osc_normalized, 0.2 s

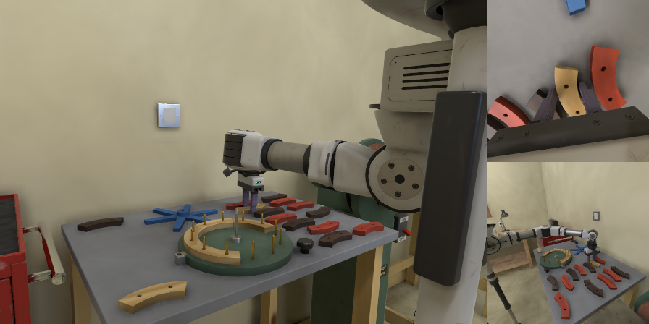R 872 -173 15, 0 0 -100, 99 -14 0, 43. Base. Camera -7 499 351, 80 -58 -15, -59 -81 3

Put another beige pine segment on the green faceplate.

[0.000, 0.000, 0.000, 0.000, 0.000, 0.000, 0.99, 0.000, 0.000, 0.000]
